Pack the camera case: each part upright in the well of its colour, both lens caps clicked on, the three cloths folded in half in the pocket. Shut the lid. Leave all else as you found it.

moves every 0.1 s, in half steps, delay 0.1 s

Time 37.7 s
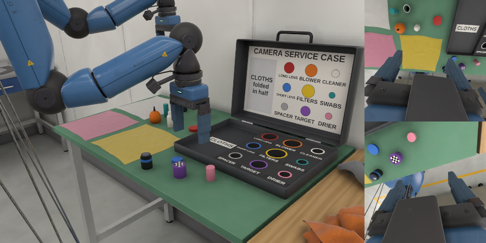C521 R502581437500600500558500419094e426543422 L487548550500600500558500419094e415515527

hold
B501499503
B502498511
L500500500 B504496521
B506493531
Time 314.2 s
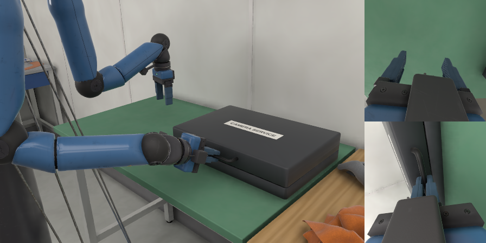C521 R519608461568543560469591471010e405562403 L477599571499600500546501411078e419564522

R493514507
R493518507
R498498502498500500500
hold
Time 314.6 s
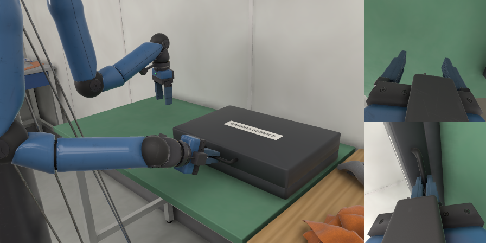C521 R519608462568541561470591472010e405562403 L477599571499600500546501411078e419564522

hold
hold
hold
hold
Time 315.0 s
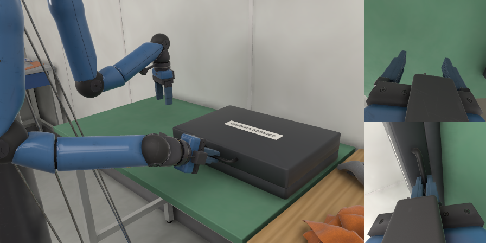C521 R519608462568542560469591471010e405562403 L477599571499600500546501411078e419564522

hold
R498502502
R498504502
R498506502
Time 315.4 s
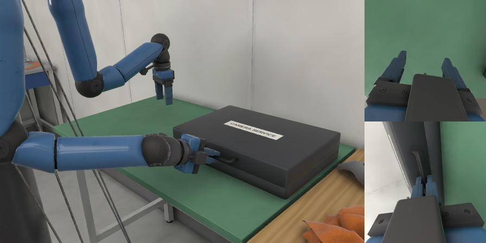C521 R519608462568542560470591471010e405562403 L477599571499600500546501411078e419564522

R498506502
R498508502
R498510502
R498512502
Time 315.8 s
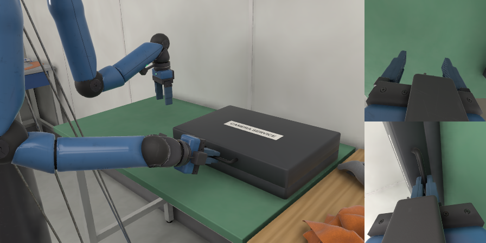C521 R519608462568541561470591472010e405562403 L477599571499600500546500411078e419564522

R498514502
R498516502
R498518502
R498520502
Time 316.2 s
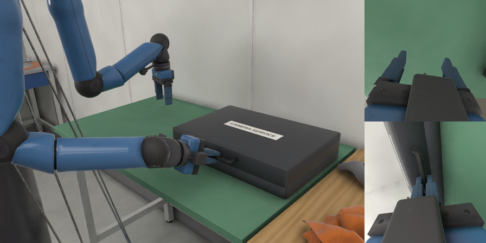C521 R519608462568540561471592472010e405562403 L477599571499600500546500411078e419564522

R498522502
R502500502500500500500
R500500502498500502500
hold
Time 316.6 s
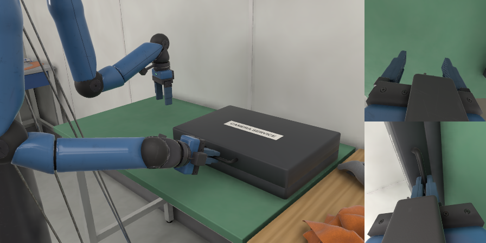C521 R519608462568541561470591472010e405562403 L477599571499600500546500411078e419564522

hold
hold
hold
R500500502500500500520
